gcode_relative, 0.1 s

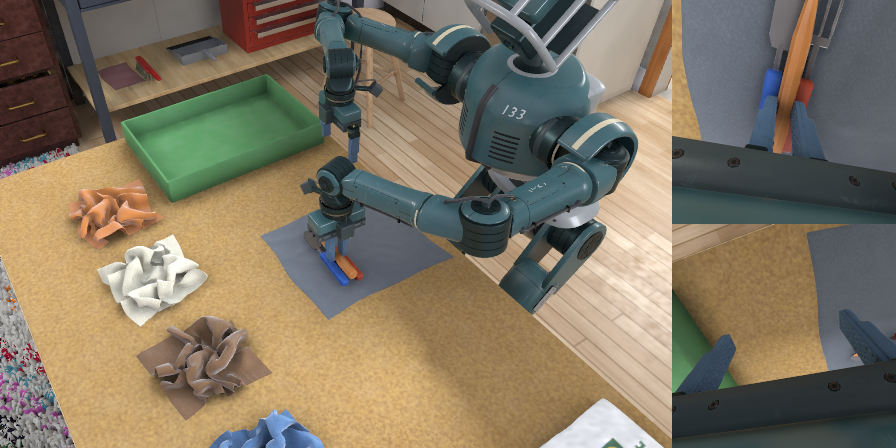R 347 -231 128, 0 0 -100, 0 100 0, 110. L 482 -12 33, 0 0 -100, -100 0 0, 17. Base. Camera 960 788 999, -37 -62 -69, -86 51 1

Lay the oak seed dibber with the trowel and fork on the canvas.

T2 G91 G1 X0.0 Y0.0 Z0.0 A0.0 B0.0 C0.0 S31.6
